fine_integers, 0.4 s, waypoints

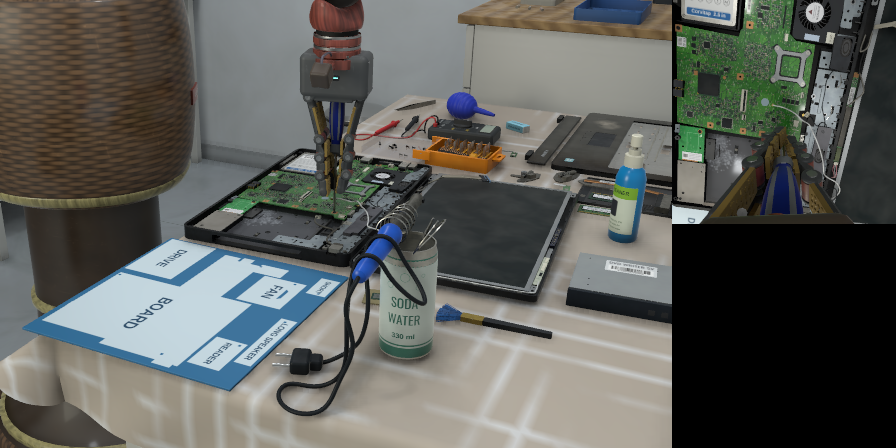R 442 -340 62, -1 0 -100, 98 -22 -1, 11. Base. Camera 417 -1443 457, 2 92 -39, 100 -2 1
44212,-33990,6164,-24520,-19582,76,1054,0,0,0

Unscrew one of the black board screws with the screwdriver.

44025,-34039,6078,-18985,-25022,22,137,3,-9,1
